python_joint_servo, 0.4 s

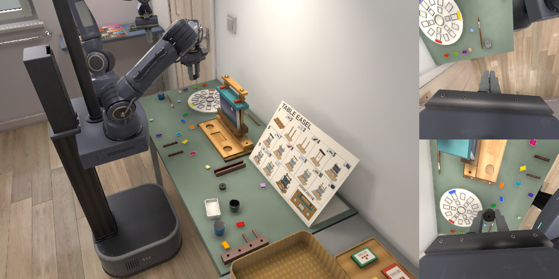R joints 0 45 47 93 -48 76 -46, 441 -10 251, 0 1 -100, -95 -32 0, 27. L joints -23 -5 -31 109 -23 73 73, 338 334 327, 1 0 -100, -96 26 -1, 2. Torso joints 572. Base. Camera -22 -1257 911, 31 73 -62, 91 -41 -4
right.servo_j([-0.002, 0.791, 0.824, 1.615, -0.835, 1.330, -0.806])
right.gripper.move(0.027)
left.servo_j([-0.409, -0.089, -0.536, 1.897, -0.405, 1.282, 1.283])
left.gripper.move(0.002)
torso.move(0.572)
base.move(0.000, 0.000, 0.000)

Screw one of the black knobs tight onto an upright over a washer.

right.servo_j([0.123, 0.735, 0.887, 1.351, -0.817, 1.566, -1.214])
right.gripper.move(0.013)
left.gripper.move(0.006)
